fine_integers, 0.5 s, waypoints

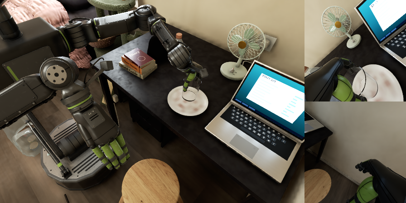R 557 18 976, 0 0 -100, 100 0 0, 96, tips 15 -12 123, 21 106 124, 4 106 125, -13 107 122, -28 104 102. L 503 483 844, -1 0 -100, -3 -100 0, 71, tips 16 -1 125, 24 -87 125, 6 -86 125, -10 -42 56, -22 -42 51. Camera 806 -74 1431, -46 46 -76, 71 71 0
55737,1770,97644,22217,22211,-47,9600,1492,-1201,12307,2112,10563,12425,394,10632,12533,-1256,10667,12163,-2816,10435,10224,50300,48336,84382,31402,-426,-121,7096,1553,-55,12487,2417,-8688,12516,584,-8613,12543,-1038,-4239,5610,-2185,-4174,5063

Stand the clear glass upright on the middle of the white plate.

55735,1744,97650,22227,22208,-21,9600,1492,-1200,12307,2112,10562,12425,393,10631,12533,-1256,10666,12164,-2816,10434,10224,50227,48311,81959,31395,-434,-118,5607,1617,-1867,12607,2296,-7346,12421,582,-7373,12299,-1060,-4262,5595,-2143,-4175,5048
